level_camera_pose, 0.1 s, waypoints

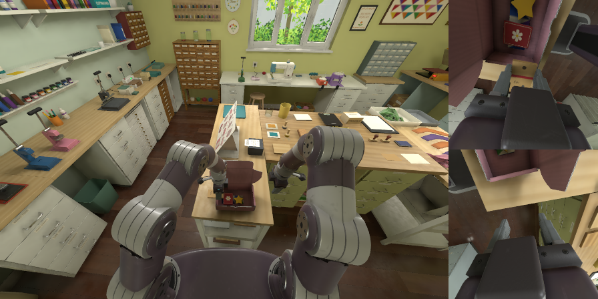R 253 665 421, -1 99 17, 3 -16 99, 63. L -29 727 412, -1 100 -2, -2 -2 -100, 47. Base. Camera 851, 0 70 72, 100 0 0
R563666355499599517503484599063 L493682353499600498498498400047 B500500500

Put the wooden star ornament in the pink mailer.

R566665356500598517503483598063 L510695358500600499504499400024
